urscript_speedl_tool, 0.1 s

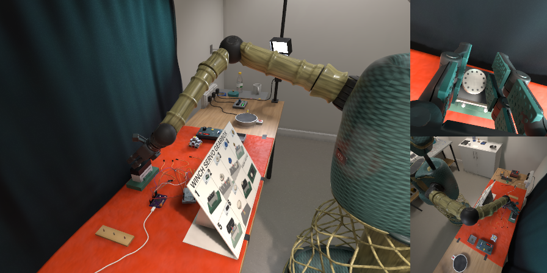R -332 579 829, -69 67 27, 36 0 93, 30. Base. Camera 701, -2 50 87, 100 5 0

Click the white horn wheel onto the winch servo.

speedl(in_tool([0.000, 0.000, 0.000, 0.00, 0.00, 0.00]), a=5)
rq_move(140)
set_base([0.000, 0.000, 0.00])
